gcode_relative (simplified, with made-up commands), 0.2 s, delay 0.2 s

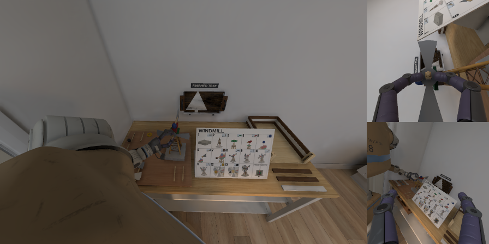R 382 -261 456, 5 100 -7, 95 -3 30, 126, tips 0 -74 146, 0 74 147. L 338 437 233, 100 -1 -2, -2 0 -100, 19, tips 0 20 130, 0 -16 132. Base. Head 48 41. Camera 70 61 724, 50 56 -66, 74 -67 0

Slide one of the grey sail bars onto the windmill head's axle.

T2 G91 G1 X0.0 Y0.0 Z0.0 A0.0 B0.0 C0.0 S4.6
T2 M100 (thumb) 0.0 8.3 4.1
T2 M100 (index) 0.0 -13.1 7.5
